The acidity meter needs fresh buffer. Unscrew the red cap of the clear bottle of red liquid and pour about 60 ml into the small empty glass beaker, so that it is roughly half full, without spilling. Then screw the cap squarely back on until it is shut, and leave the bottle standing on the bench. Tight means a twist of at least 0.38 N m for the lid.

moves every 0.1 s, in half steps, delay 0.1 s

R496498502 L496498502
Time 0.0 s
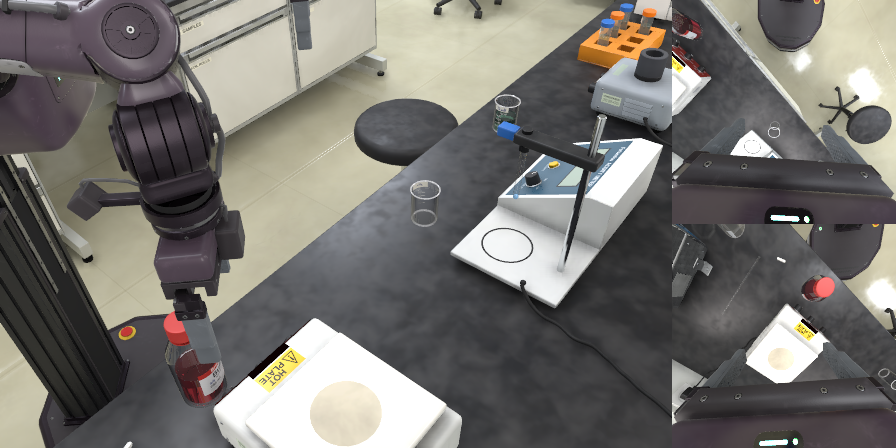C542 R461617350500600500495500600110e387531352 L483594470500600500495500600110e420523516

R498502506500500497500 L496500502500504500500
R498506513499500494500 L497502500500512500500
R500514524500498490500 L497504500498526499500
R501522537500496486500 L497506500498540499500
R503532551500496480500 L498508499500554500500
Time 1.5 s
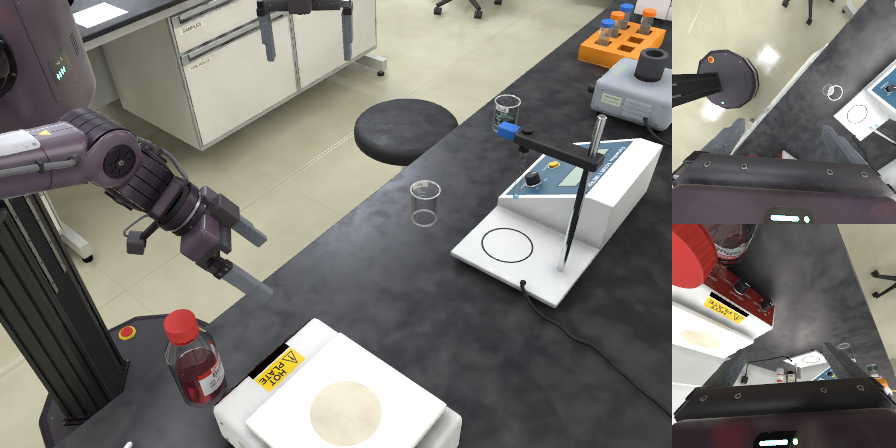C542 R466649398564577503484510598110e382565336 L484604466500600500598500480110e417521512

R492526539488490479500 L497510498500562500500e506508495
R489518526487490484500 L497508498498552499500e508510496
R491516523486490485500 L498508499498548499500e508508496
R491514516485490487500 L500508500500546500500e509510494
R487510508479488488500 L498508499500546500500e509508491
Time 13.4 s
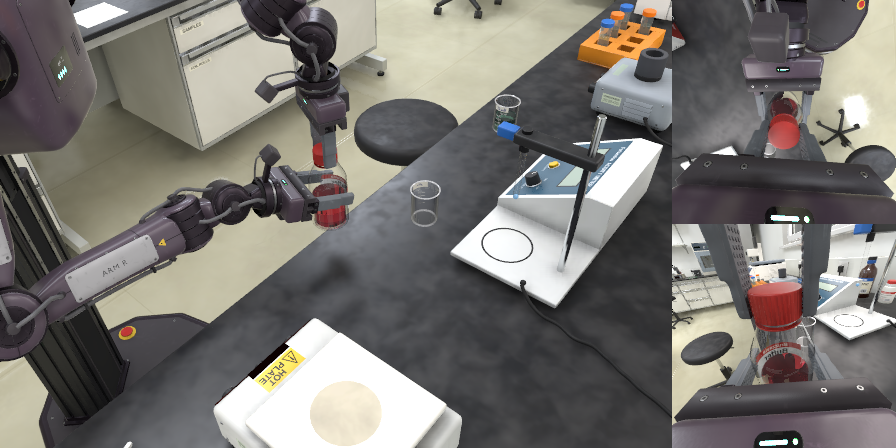C542 R493664461585526545547500412069e381644374 L487646457500600500463500593041e432541504

hold
hold
hold
hold
hold
L498496503
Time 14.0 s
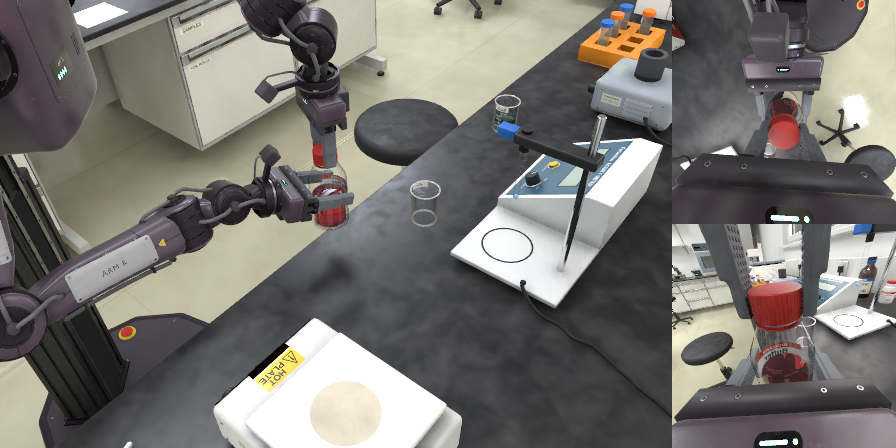C542 R493664461585526545547500412069e380644374 L487646457500600500463500593041e431541504

hold
hold
hold
L498496503498476499500
L499496502498450499500
L500496500498424499500e525534520
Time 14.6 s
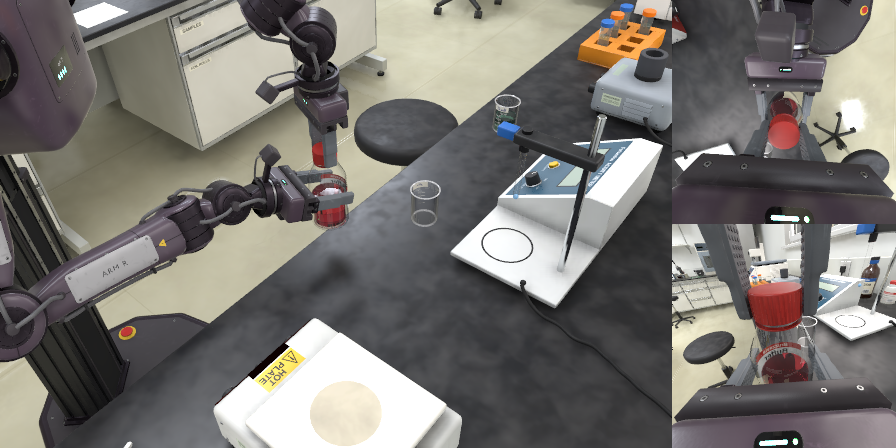C542 R493664461584526547549500413069e381644374 L487646457500600500453500588041e432541505

L499496502500404500500e532548528
L498496503500396500500
L497496505498398499500
L496496502498400499500
L496496502500402500500
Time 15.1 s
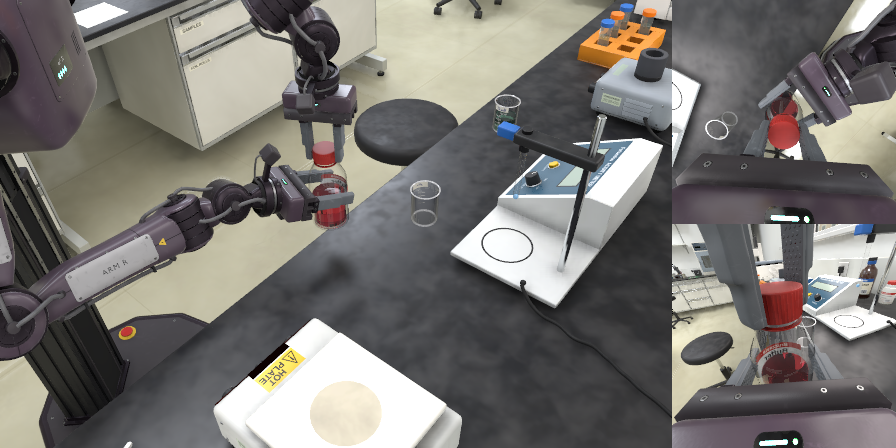C542 R493664461585526545547500412069e380644374 L487645457500600500402500517041e437550511

L497496500500402500500
L496494502500400500500
R499498502 L498494503500400500500e504516505
R499498502500500500500 L496494502498402499500e501506498
L496494502500402500500e500502497
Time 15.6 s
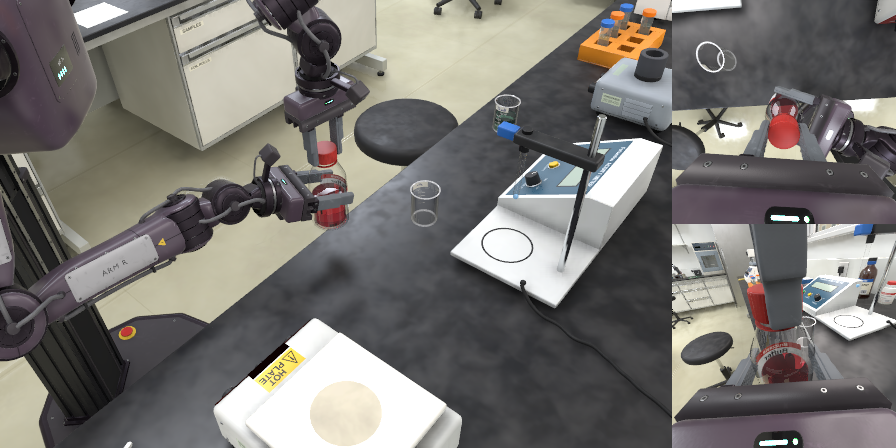C542 R493664461585526545547500412069e380644374 L487645457500600500429500429041e440556513

L494494501499400502500e500500497
L496496502500400500500e498498496
R499500502 L496496502500402500500e500502497
L496494502500402500500e500502497
L496494502500400500500e498498496
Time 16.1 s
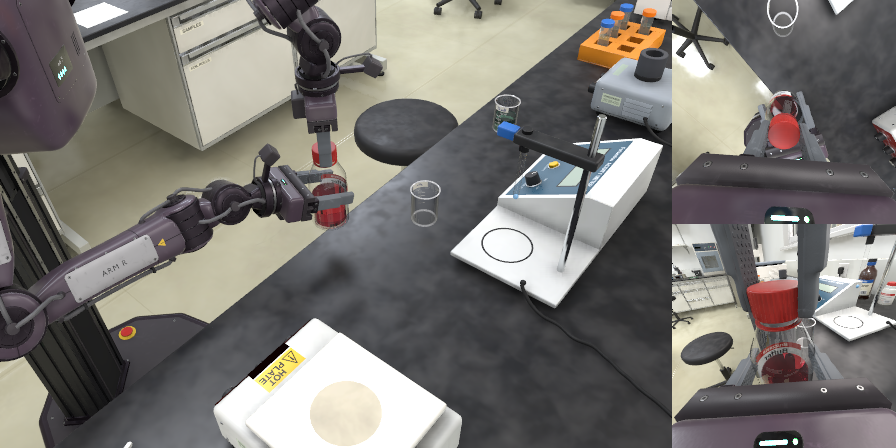C542 R493663461585526545547500412069e380644374 L487645457500600500516500401041e440556513

L494494501499400502500e498498496
L494494501498400499500e500498497
L496492499500400500500e500502497
L497492500499400502500e501504496
L497494500497402500500e500500497
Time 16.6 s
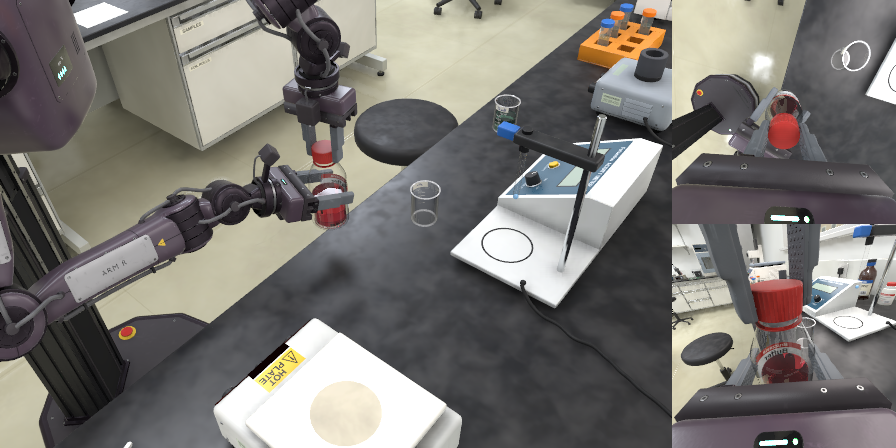C542 R493663460585526545547500412069e380644374 L487645457500600500590500457041e440555513

L496494502498402499500e500498497
L496492502500400500500e500502497
L496492502500402500500e500502497
L497494500498420499500e500500497
L497494500498440499500e499496494
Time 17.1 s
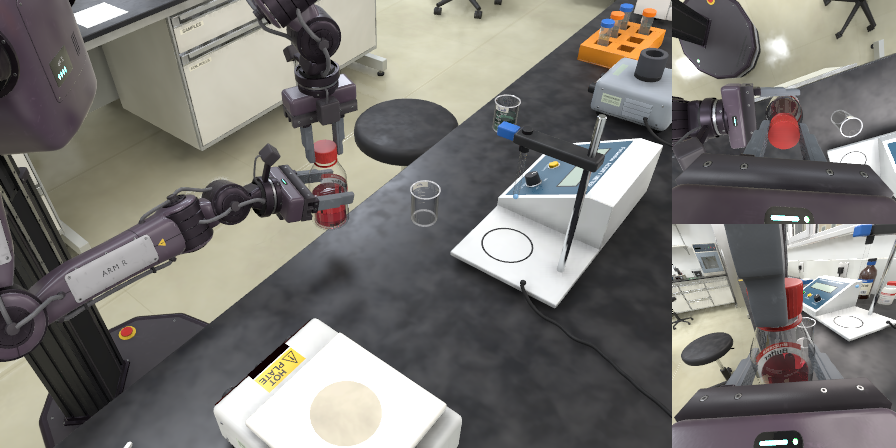C542 R493664460585526545547500412069e380644374 L487644457500600500588500547041e440556513

L495498504500468500500
L495500504500490500500
hold
hold
L498492503
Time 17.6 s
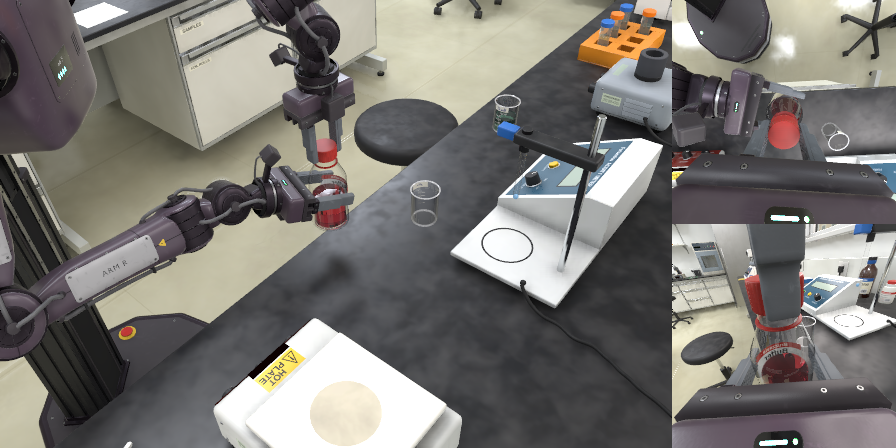C542 R493664461585526545547500412069e380644374 L487644457500600500577500564041e440555513

L496482502
R499496504 L497464500
R503496507502500501500 L496448502e485466490
R510498517509500504500 L498430503e478450487
R519496528516500509500 L496418502e473448483
